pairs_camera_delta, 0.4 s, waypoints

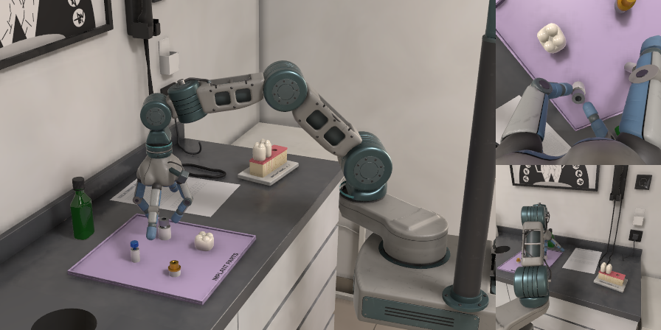R -200 121 1695, 1 92 39, -99 -3 11, 34, tips 0 -27 157, 124 0 138, 0 25 157, -124 0 138. Camera 837, -1 -92 -39

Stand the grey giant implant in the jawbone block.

position x=+0 y=+5 z=+2 rotation rx=+0.0 ry=+0.0 rz=+0.1 grip=-13 thumb thumb_x=+0 thumb_y=+6 thumb_z=+0 index index_x=+0 index_y=+0 index_z=-1 middle middle_x=+0 middle_y=-8 middle_z=+0 ring ring_x=+0 ring_y=+0 ring_z=-1
